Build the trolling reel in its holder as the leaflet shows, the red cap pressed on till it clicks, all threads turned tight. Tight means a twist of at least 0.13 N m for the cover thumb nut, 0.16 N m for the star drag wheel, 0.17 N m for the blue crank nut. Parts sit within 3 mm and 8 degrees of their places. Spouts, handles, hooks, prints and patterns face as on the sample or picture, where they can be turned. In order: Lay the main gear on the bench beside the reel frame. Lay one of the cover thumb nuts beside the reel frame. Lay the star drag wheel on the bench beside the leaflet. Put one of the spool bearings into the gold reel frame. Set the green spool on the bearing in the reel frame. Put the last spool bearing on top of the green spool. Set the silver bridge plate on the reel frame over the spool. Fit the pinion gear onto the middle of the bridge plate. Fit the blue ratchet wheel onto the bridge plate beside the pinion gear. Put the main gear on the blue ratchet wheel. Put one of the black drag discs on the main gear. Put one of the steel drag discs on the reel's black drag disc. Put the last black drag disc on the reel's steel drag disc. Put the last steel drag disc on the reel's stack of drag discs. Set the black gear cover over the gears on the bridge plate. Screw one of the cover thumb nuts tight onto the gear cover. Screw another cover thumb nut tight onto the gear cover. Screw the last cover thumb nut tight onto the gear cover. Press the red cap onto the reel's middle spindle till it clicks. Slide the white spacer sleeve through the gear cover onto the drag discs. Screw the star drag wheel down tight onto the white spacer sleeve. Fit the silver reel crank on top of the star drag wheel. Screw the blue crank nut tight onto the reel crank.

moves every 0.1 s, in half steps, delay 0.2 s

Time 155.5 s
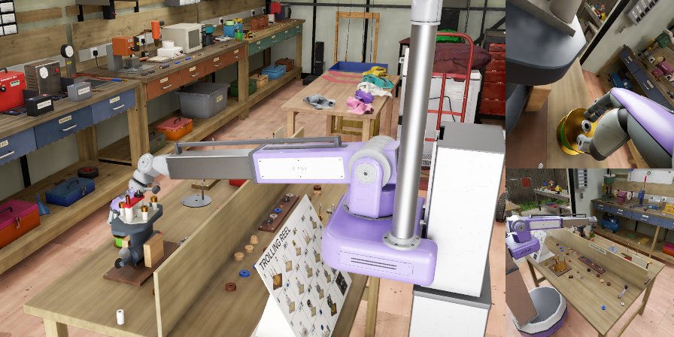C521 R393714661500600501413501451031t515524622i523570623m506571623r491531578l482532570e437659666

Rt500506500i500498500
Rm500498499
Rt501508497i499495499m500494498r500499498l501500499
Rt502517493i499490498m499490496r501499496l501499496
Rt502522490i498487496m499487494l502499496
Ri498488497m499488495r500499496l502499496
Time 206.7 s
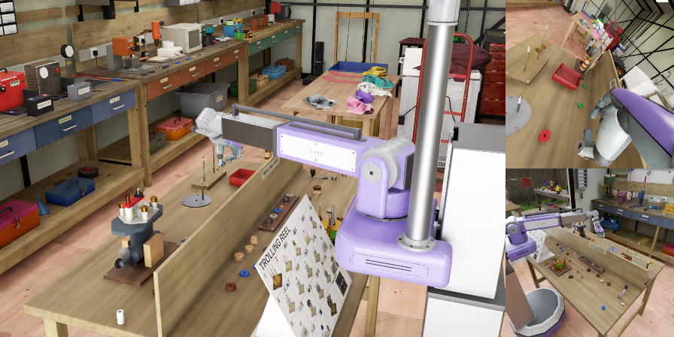C521 R476682724501600499561500579006t517530604i518565605m506536586r491531577l482532569e481630683

R448538539501460503500i500498499m500499500r500500499l501500500
R451538543499458502500t500500501i500501501m500501502r500500501l500500502
R453536544502458501500t500501500
R458532550502458501500m500501501
R462530552502458501500t500501500
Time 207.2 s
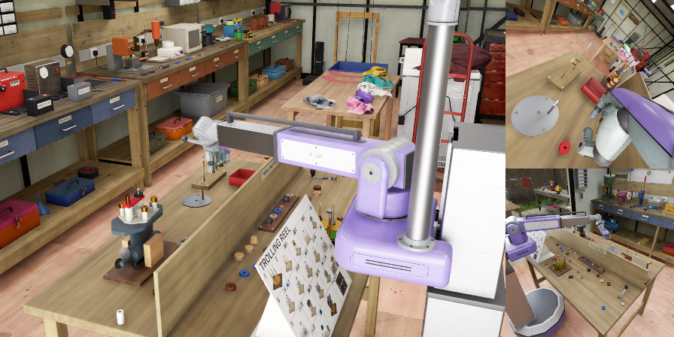C521 R464691734501600499530501595004t517531604i518564605m506536586r491531578l482532570e477638689

R471526552501460503500
R478522548501460503500
R483514539501460503500
R485510528502460501500
R487506518502462501500
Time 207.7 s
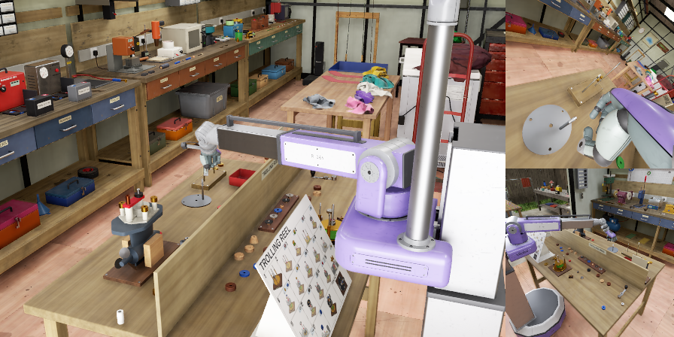C521 R455699746501600500496500600003t517532604i518564605m506536587r491531578l482532570e477645700

R489504510502464501500
R497500505499478502500
R500498500499490502500
hold
hold
